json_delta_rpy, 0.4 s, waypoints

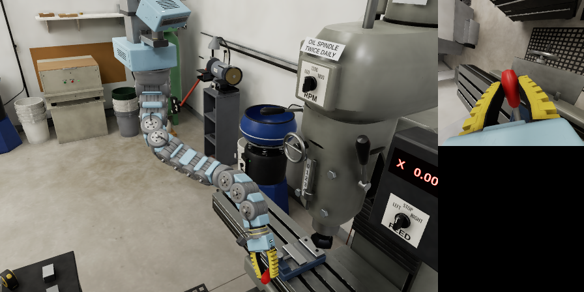R 900 78 991, 63 -13 -76, -72 -47 -51, 26. Base. Camera 1460 -428 1869, -77 44 -47, 49 87 1

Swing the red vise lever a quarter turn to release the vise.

{"arm": {"position": {"x": 30.0, "y": 23.3, "z": -0.4}, "rotation": {"roll": -5.1, "pitch": -0.2, "yaw": 16.6}, "grip": 0.14}}
